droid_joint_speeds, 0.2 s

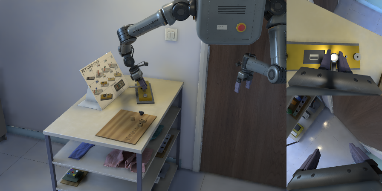R joints -34 6 -20 124 34 -82 127, 235 -176 107, 9 7 -99, 63 -78 1, 94. L joints 3 65 -33 73 -63 13 166, 300 460 75, 0 -50 -87, -100 1 0, 24. Torso joints 607. Base. Camera -1853 307 1040, 90 7 -43, 7 -100 -1

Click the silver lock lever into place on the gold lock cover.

[-0.01, 0.00, 0.01, 0.00, 0.00, 0.00, 0.00, 0.00, 0.02, -0.05, -0.03, -0.07, 0.01, -0.01, -0.05, 0.85, 0.000, 0.000, 0.000, 0.00]
